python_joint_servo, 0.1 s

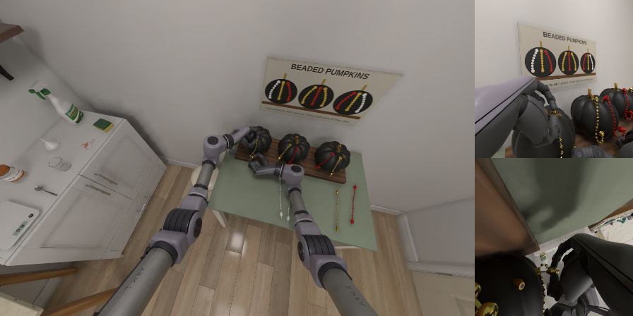R joints 27 3 41 -89 69 -54, 633 -69 909, 77 60 20, -42 73 -54, 1, tips 14 34 108, 22 55 109, 5 45 63, -12 43 56, -28 40 51. L joints 42 -10 36 -106 49 122, 673 -92 988, 5 -75 -66, -78 38 -50, 1, tips 14 -35 109, 22 -56 110, 5 -45 63, -12 -43 55, -28 -40 50. Torso joints 575. Base. Head 0 60. Camera 227 0 1592, 50 0 -87, 0 -100 0
right.servo_j([0.466, 0.059, 0.722, -1.552, 1.203, -0.942])
right.gripper.move(0.001)
right.move_thumb(0.014, 0.034, 0.108)
right.move_index(0.022, 0.055, 0.109)
right.move_middle(0.005, 0.045, 0.063)
right.move_ring(-0.012, 0.043, 0.056)
right.move_little(-0.028, 0.040, 0.051)
left.servo_j([0.729, -0.183, 0.636, -1.846, 0.852, 2.131])
left.gripper.move(0.001)
left.move_thumb(0.014, -0.035, 0.109)
left.move_index(0.022, -0.056, 0.110)
left.move_middle(0.005, -0.045, 0.063)
left.move_ring(-0.012, -0.043, 0.055)
left.move_little(-0.028, -0.040, 0.050)
torso.move(0.575)
base.move(0.000, 0.000, 0.000)
head.move(0.002, 1.046)

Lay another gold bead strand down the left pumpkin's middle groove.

right.servo_j([0.471, 0.061, 0.715, -1.550, 1.204, -0.945])
right.gripper.move(0.000)
right.move_thumb(0.016, 0.041, 0.105)
right.move_index(0.021, 0.049, 0.105)
left.servo_j([0.736, -0.184, 0.620, -1.839, 0.847, 2.121])
left.gripper.move(0.000)
left.move_thumb(0.016, -0.042, 0.105)
left.move_index(0.022, -0.049, 0.106)
left.move_middle(0.005, -0.044, 0.063)
left.move_ring(-0.012, -0.042, 0.056)
left.move_little(-0.027, -0.040, 0.051)
